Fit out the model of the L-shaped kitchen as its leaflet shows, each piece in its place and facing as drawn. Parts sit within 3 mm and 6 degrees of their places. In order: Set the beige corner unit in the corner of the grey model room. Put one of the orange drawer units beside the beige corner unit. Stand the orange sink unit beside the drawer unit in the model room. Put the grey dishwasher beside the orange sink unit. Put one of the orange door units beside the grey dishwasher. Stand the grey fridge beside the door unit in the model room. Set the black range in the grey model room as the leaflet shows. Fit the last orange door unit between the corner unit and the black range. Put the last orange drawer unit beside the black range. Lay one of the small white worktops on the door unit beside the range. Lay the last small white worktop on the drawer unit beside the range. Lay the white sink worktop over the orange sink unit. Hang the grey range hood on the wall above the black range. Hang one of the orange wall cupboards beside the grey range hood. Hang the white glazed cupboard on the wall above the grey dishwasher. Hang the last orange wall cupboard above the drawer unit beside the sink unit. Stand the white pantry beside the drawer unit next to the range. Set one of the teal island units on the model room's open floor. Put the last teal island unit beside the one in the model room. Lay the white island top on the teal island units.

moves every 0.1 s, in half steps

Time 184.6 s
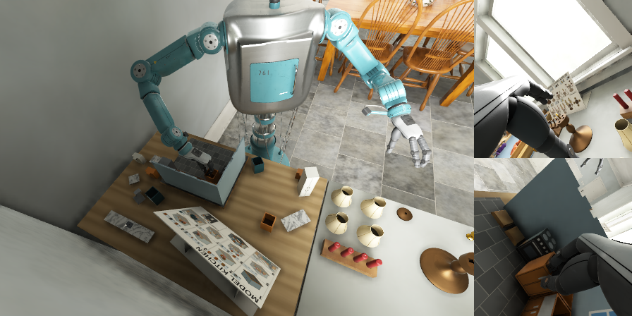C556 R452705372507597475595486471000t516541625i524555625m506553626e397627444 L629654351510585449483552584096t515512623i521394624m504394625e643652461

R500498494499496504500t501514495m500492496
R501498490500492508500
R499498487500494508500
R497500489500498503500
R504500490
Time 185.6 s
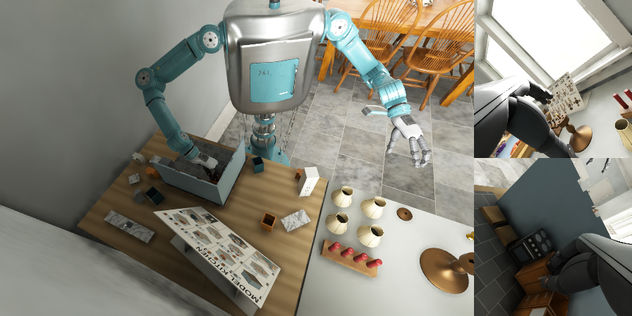C556 R460705366504597475596490475000t516541625i524555625m507553626e402634438 L629654351510585449483552584096t515512623i521394624m504394625e642653461

R537502486
hold
R500502500
R499506499
R500508500
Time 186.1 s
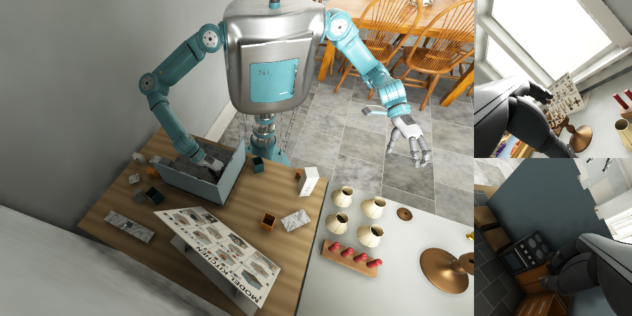C556 R465706364503597475596490475000t516541625i524555625m507553626e404636436 L628654351510585449483552584096t515512623i521394624m504394625e642653461

R500510500
R500512500
R500512500
hold
hold
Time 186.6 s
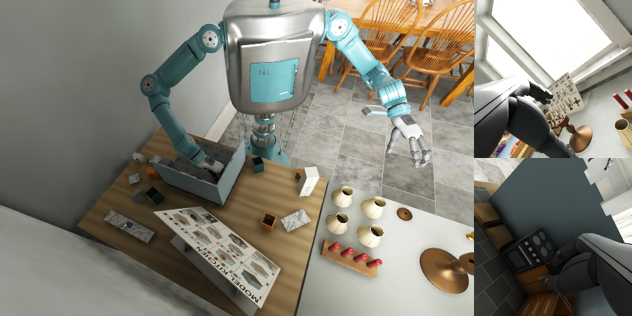C556 R465709364504597475596490475000t516541625i524555625m507553626e405638436 L629654352510585449483552584096t515512623i521394624m504394625e642652461

Rt500510496i499496498m499494496
R501500501t500503499i500499500m500498499
R501498501t500499500i500501500m500501500
R500496500t500499500i500501500m500501500
R500490500t500499500i500502500m500502500
